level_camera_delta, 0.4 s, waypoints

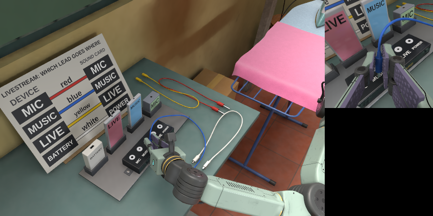R -27 708 561, -41 39 83, 91 23 34, 10. Base. Camera 810, 1 71 71, 100 -1 0

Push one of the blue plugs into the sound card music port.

R474506511546470500490 B500499500
